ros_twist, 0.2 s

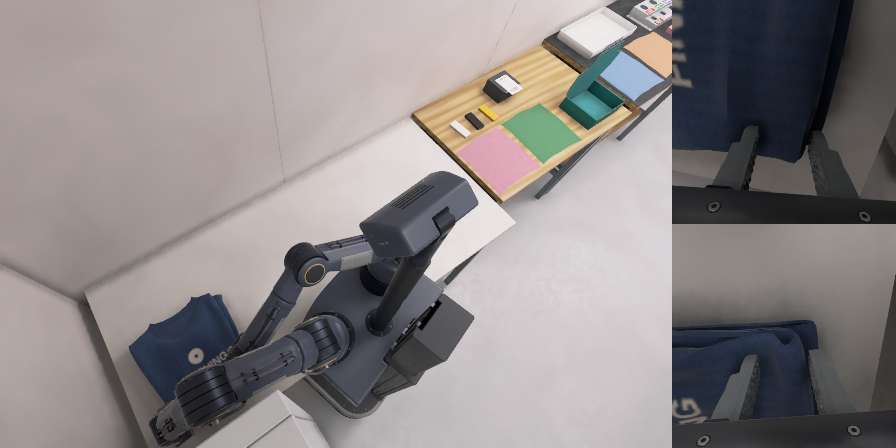R 197 379 67, 5 9 -99, -97 22 -3, 40. L 249 600 69, 17 6 -98, -96 23 -16, 40. Base. Camera -70 338 1355, 28 -38 -88, -76 -65 4

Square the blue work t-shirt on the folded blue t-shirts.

right_twist: {linear: {x: -0.010, y: 0.002, z: 0.036}, angular: {x: 0.00, y: 0.00, z: 0.00}}
right_gripper: {position: 0.080}
left_twist: {linear: {x: -0.016, y: 0.005, z: 0.024}, angular: {x: 0.00, y: 0.00, z: 0.00}}
left_gripper: {position: 0.080}
cmd_vel: {linear: {x: 0.000, y: 0.000}, angular: {z: 0.00}}
